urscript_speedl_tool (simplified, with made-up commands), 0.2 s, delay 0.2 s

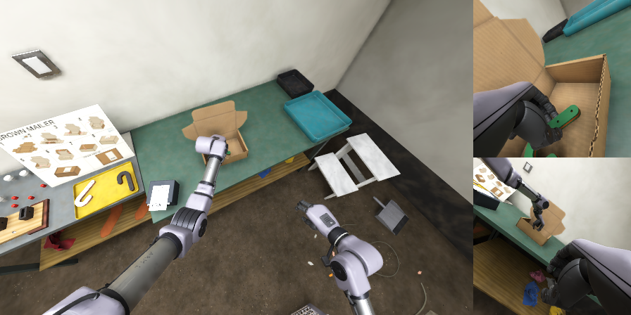R 262 670 99, -15 94 31, -43 -35 84, 30, tips 15 25 124, 22 69 125, 5 69 125, -11 40 66, -27 38 60. L -84 765 455, 0 100 0, -33 0 -94, 15, tips 15 -30 124, 22 -60 126, 5 -60 126, -12 -43 55, -28 -39 51. Base. Head 8 62. Camera 803, 0 88 47, 100 0 0

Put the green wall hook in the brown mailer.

right: speedl(in_tool([0.000, 0.000, 0.000, 0.00, 0.00, 0.00]), a=5)
right: rq_move(176)
right: set_thumb([0.000, 0.000, 0.000])
right: set_index([0.000, 0.000, 0.000])
right: set_middle([0.000, 0.000, 0.000])
right: set_ring([0.000, 0.000, 0.000])
right: set_little([0.000, 0.000, 0.000])
left: speedl(in_tool([0.000, 0.000, 0.005, 0.00, 0.00, 0.00]), a=5)
left: rq_move(255)
left: set_thumb([0.000, 0.000, 0.000])
left: set_index([0.000, 0.000, 0.000])
left: set_middle([0.000, 0.000, 0.000])
left: set_ring([0.000, 0.000, 0.000])
left: set_little([0.000, 0.000, 0.000])
set_base([0.000, 0.000, 0.00])
set_head([0.00, 0.00])
